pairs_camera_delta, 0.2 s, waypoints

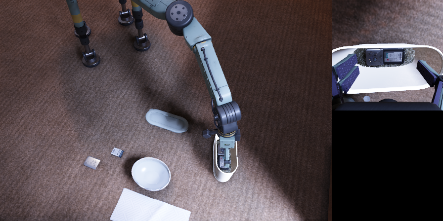R 236 161 1025, 16 62 77, -10 78 -61, 114. Camera 1039, -2 -55 -83

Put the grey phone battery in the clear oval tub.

position x=-10 y=-30 z=-43 rotation rx=-1.0 ry=+0.6 rz=+0.3 grip=-40
